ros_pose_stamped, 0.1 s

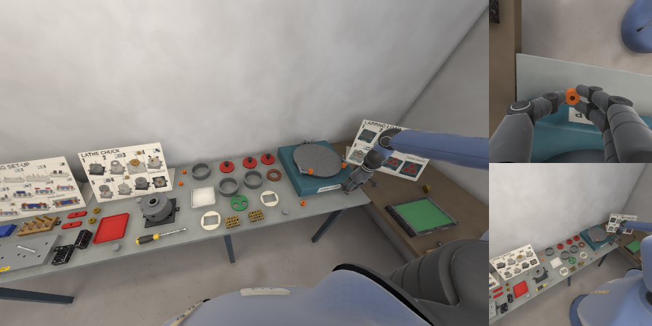R 528 -720 74, 1 -1 -100, -10 99 -1, 14, tips 0 -19 176, 15 18 179, -15 17 177. Base. Head -12 46. Camera 132 -28 849, 68 -14 -72, -21 -98 -1
pose: {position: {x: 0.5283, y: -0.7197, z: 0.0738}, orientation: {x: -0.050, y: 0.999, z: -0.004, w: 0.006}}
gripper: {position: 0.0138}
thumb: {thumb_x: 0.0000, thumb_y: -0.0186, thumb_z: 0.1763}
index: {index_x: 0.0152, index_y: 0.0183, index_z: 0.1787}
middle: {middle_x: -0.0152, middle_y: 0.0171, middle_z: 0.1773}
base: {forward: 0.0000, left: 0.0000, turn_left: 0.000}
head: {pan: -0.211, tilt: 0.803}

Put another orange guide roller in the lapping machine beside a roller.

pose: {position: {x: 0.5463, y: -0.7255, z: 0.1182}, orientation: {x: -0.050, y: 0.999, z: -0.004, w: 0.003}}
gripper: {position: 0.0000}
thumb: {thumb_x: 0.0000, thumb_y: -0.0056, thumb_z: 0.1713}
index: {index_x: 0.0152, index_y: 0.0043, index_z: 0.1737}
middle: {middle_x: -0.0152, middle_y: 0.0082, middle_z: 0.1743}
head: {pan: -0.208, tilt: 0.804}
